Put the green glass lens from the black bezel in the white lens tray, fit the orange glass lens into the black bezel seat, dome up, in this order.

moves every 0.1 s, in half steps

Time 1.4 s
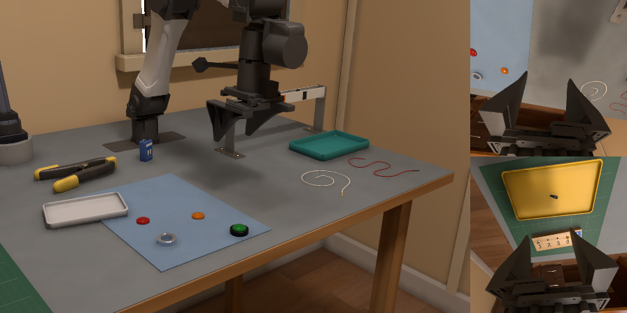C519 R388572382500600502578499563075 L502574476499600500577501564075

L500500500500500500491
L503504483496502495500
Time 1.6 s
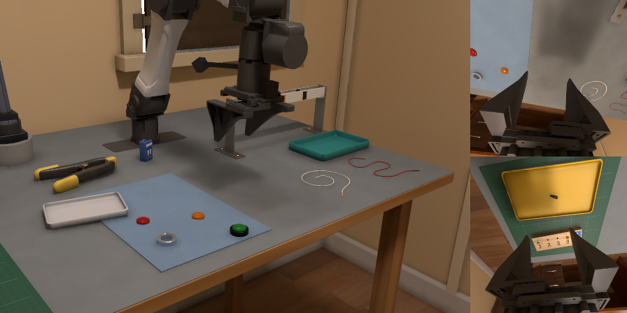C519 R388572382500600502578499563075 L502574476499600500577501564066

L511512457488506490484
L516522425482508484500
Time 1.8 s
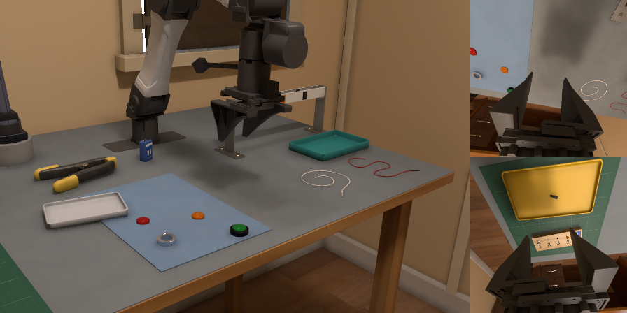C519 R388572382500600502578499563075 L502574474500600498577501564057

L518532396480508483491
L520540375482510484500
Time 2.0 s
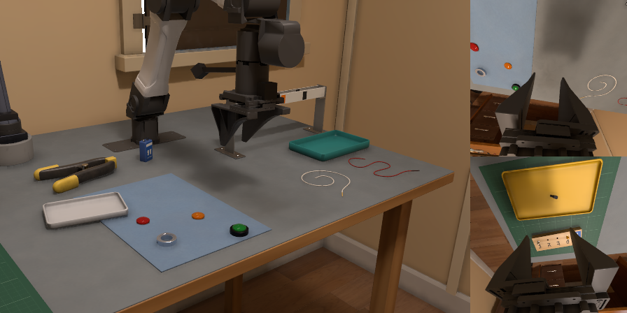C519 R388572382500600502578499563075 L502575468503600494580501561048

L519546365484508485491
L519548365485508486500
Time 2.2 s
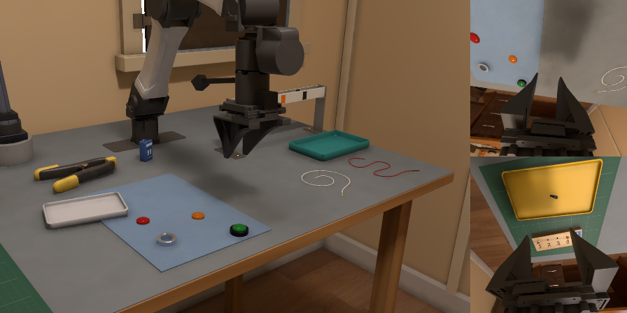C519 R388572382500600502578499563075 L503578461505599491581501559039

L514546369487508487491
L512544375490508489500
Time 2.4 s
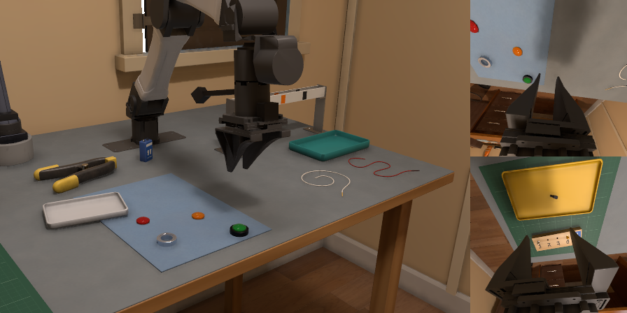C519 R388572382500600502578499563075 L504581452507599488583501556030

L511544382492510490495
L511546393495510490500
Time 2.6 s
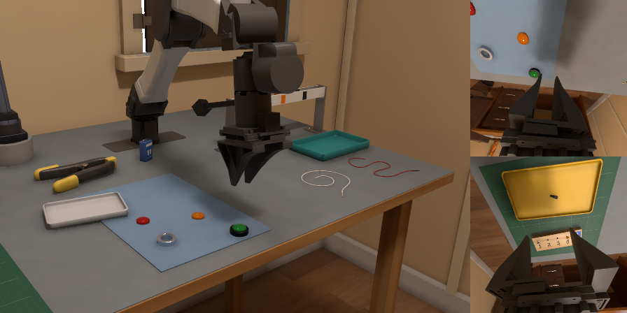C519 R388572382500600502578499563075 L505584440511598483585500553025

L509546407495514490500
L509546418495514490500
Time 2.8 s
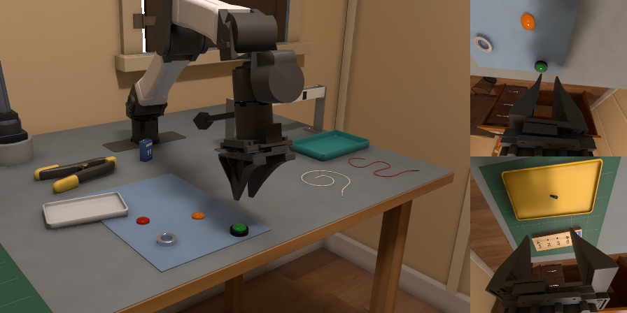C519 R388572382500600502578499563075 L506586432513597479586499551025

L512542425491514487500
L510530443491514487500
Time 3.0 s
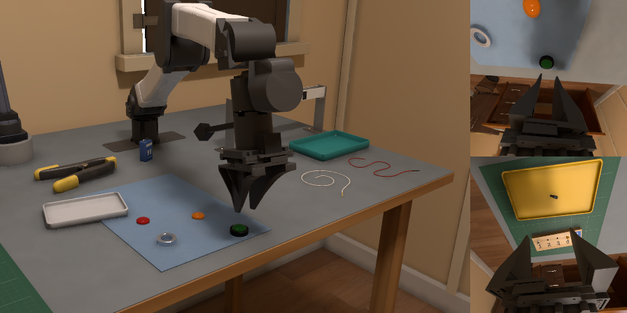C519 R388572382500600502578499563075 L507589427514596477588499548025

L505512470493514489500
L503500488494512491500
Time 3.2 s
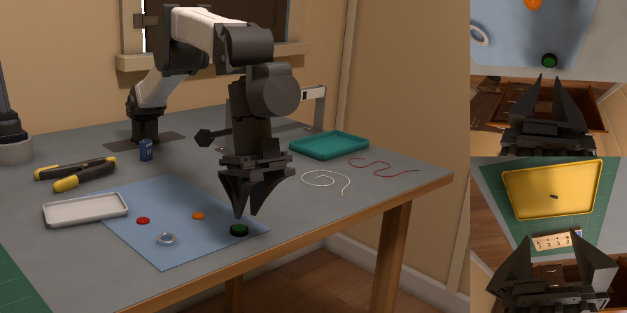C519 R388572382500600502578499563075 L507590425515596475589498546025

L503498495495510492500
hold
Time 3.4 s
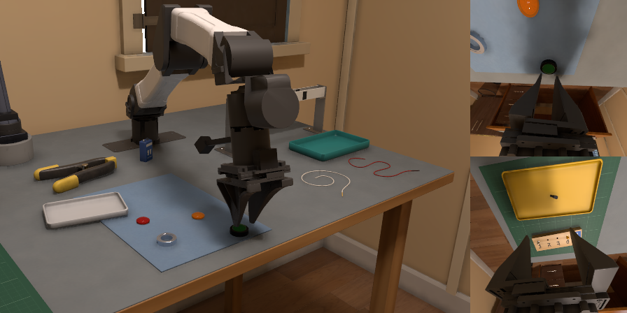C519 R388572382500600502578499563075 L506593426514596477589497545025

hold
hold
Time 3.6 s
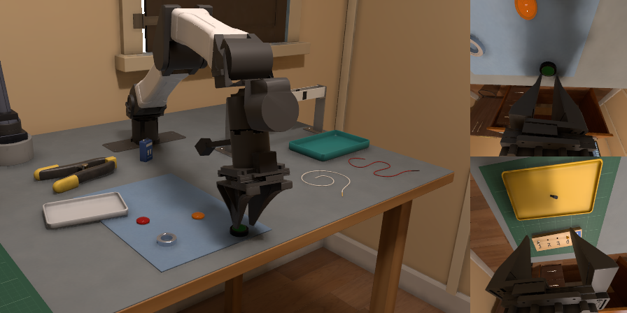C519 R388572382500600502578499563075 L507593426515596477590497544025

hold
hold
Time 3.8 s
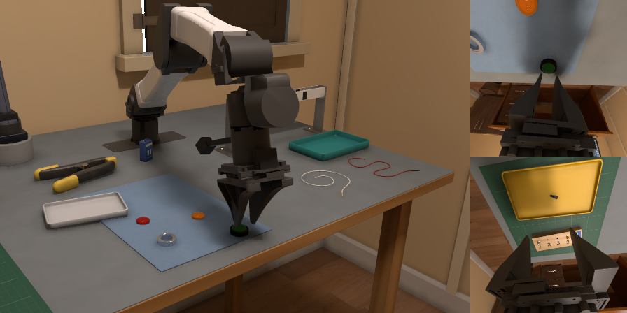C519 R388572382500600502578499563075 L507593425515596475590497544025

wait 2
L492494505501502503500
L484512514505502508500
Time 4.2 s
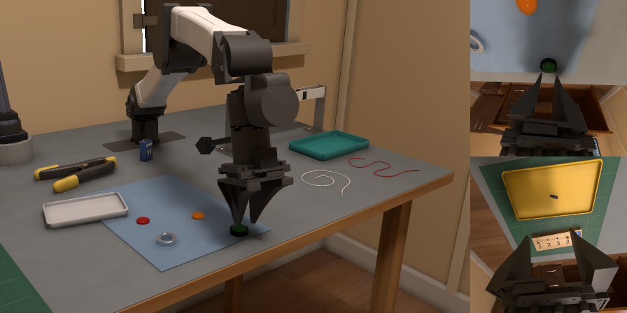C519 R388572382500600502578499563075 L507593425515596475590497544025

L481518519507502511500
L482522522
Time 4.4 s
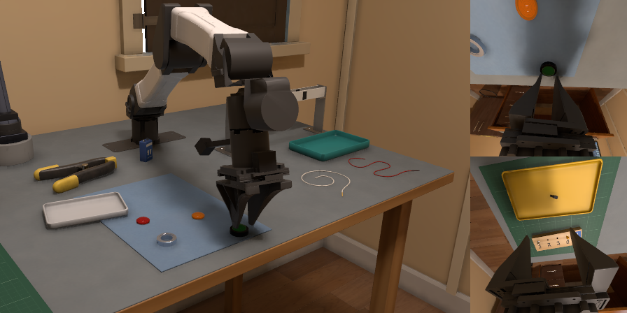C519 R388572382500600502578499563075 L506594427513596477590498544025

L485516516506502509500
L487512513506500506500
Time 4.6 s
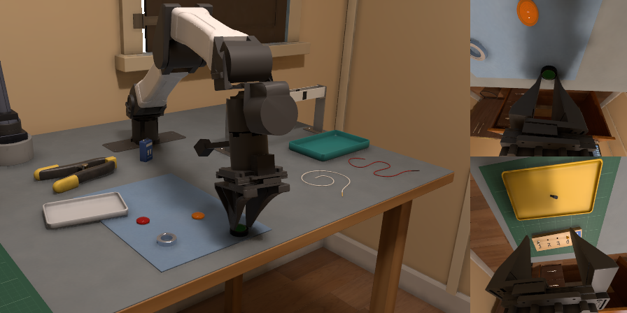C519 R388572382500600502578499563075 L505595427512597478590499544025

hold
L490508512
L490508512
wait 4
L490512512
L491516511
L491518514
L490520515506500506500
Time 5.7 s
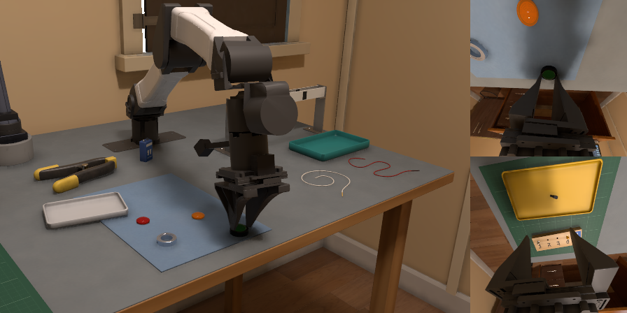C519 R388572382500600502578499563075 L505595427512597477590499544025

hold
hold
hold
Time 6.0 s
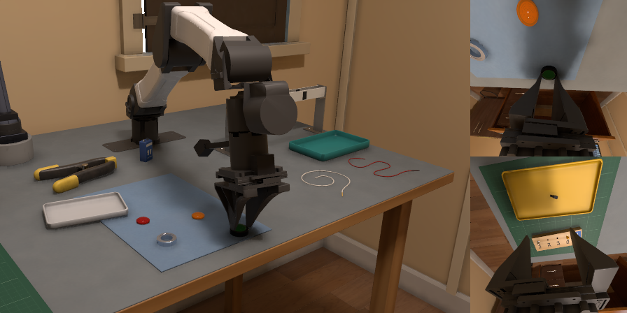C519 R388572382500600502578499563075 L505595427512597477590499544025

L488520516
hold
hold
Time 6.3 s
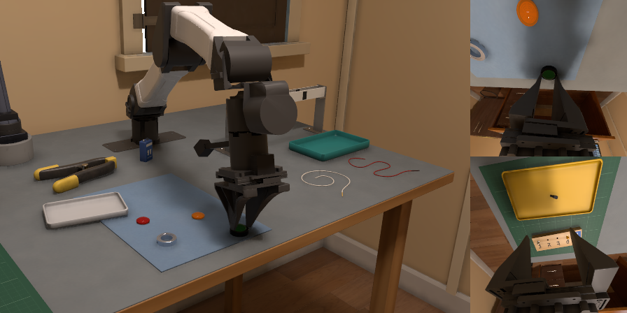C519 R388572382500600502578499563075 L505595427512597477590499544025

hold
L488520516507500507497
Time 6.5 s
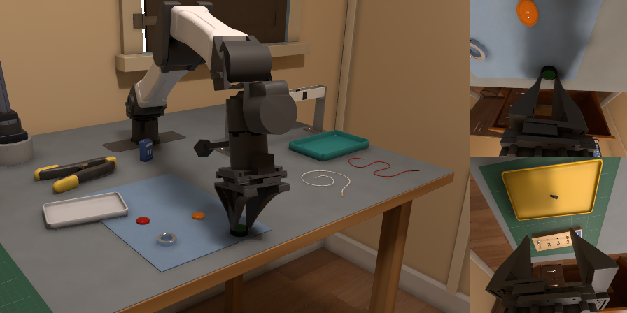C519 R388572382500600502578499563075 L505595427512597477590499544025

L488520516507500507496
hold
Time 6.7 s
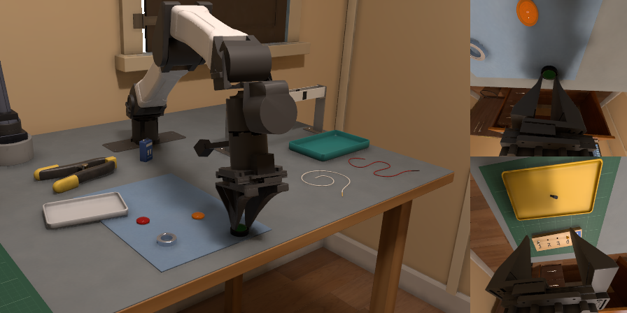C519 R388572382500600502578499563075 L505595427512597477590499544022

L488520516507500507497
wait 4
L490494512506508506500
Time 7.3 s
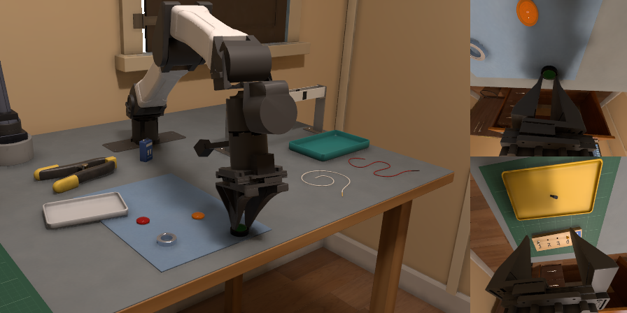C519 R388572382500600502578499563075 L505595427512597477590499544021

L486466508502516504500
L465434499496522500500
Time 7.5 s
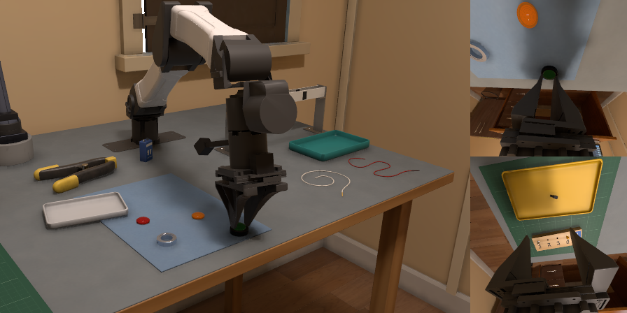C519 R388572382500600502578499563075 L505594428511597478591499542021

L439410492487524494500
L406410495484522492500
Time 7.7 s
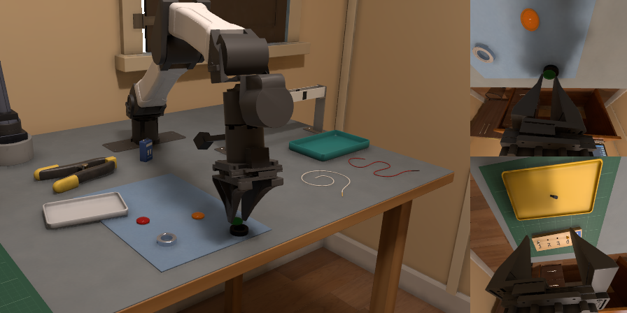C519 R388572382500600502578499563075 L503592428511597477592499539021

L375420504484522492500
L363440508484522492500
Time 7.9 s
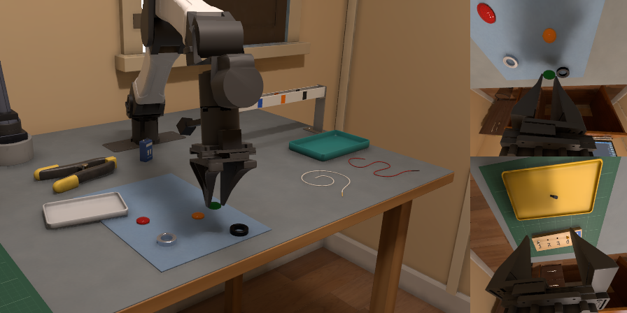C519 R388572382500600502578499563075 L492585429510596474595499531022

L364466514487518494508
L371486521493516496500
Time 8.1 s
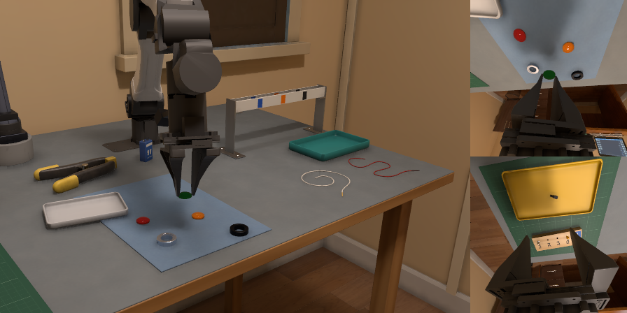C519 R388572382500600502578499563075 L483583431509596472596499526022

L376494524495514497500
L375492523493514496500
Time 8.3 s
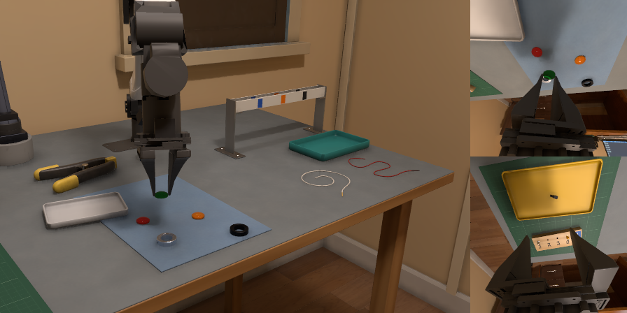C519 R388572382500600502578499563075 L471585434507596474598499520021

L373490522492514497500
L372492516490514496500
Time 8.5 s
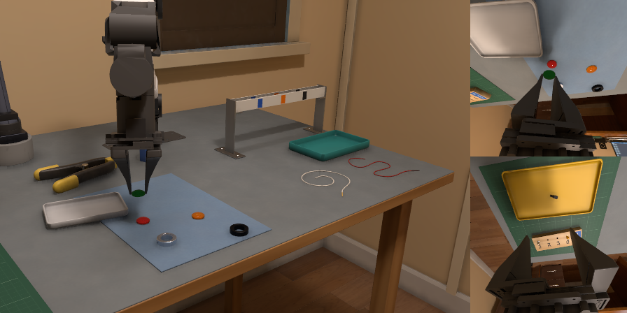C519 R388572382500600502578499563075 L461585436506596474599498515021

L378500510489516498500
L392518506489516498500
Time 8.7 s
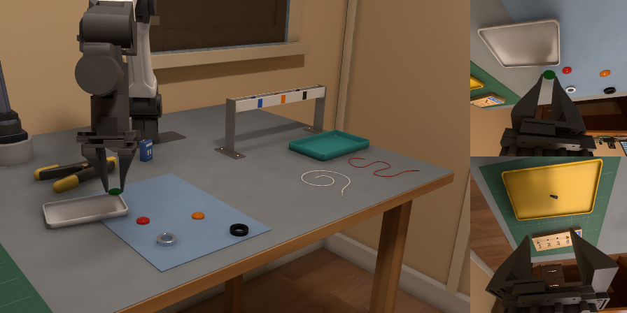C519 R388572382500600502578499563075 L451586438504596473600498509021

L411532503491518499500
L437536498491520499500
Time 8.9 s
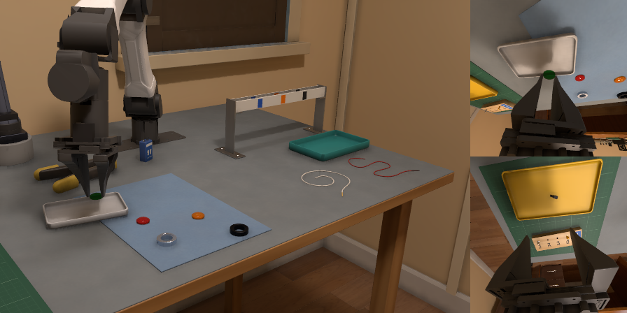C519 R388572382500600502578499563075 L445589439503596473600498505021

L461532494490524501500
L480526494490524501500
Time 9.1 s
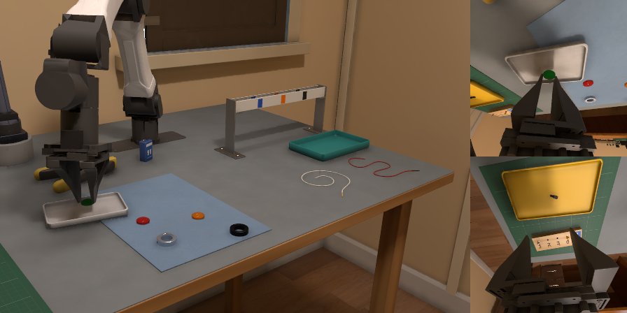C519 R388572382500600502578499563075 L441592440502596473600498499021

L492520497493522500500
L497510498494518501500
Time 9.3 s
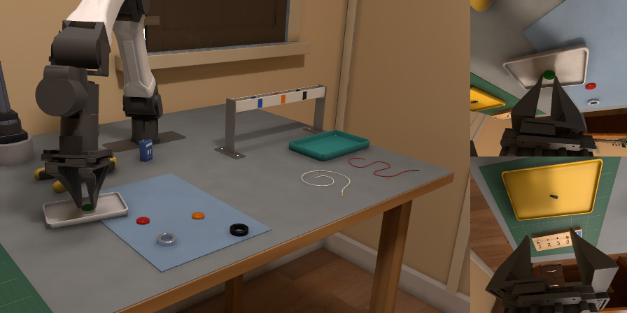C519 R388572382500600502578499563075 L441595440501596472600498495021

L498500496
hold
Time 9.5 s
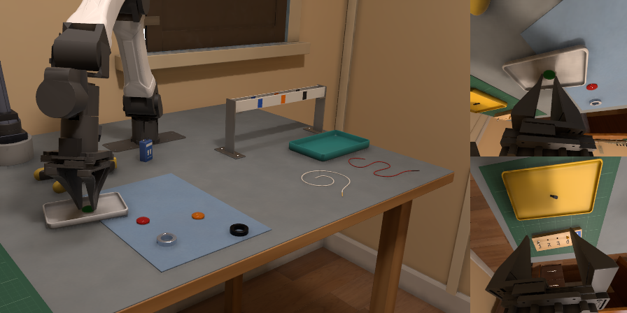C519 R388572382500600502578499563075 L441595440500596472600498492021

hold
hold
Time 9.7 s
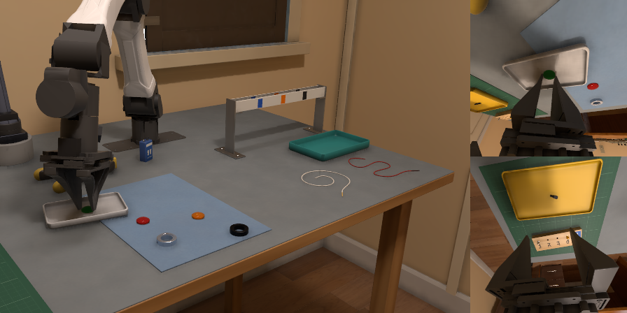C519 R388572382500600502578499563075 L441595440500596472600498492021

hold
L501496498497502501510
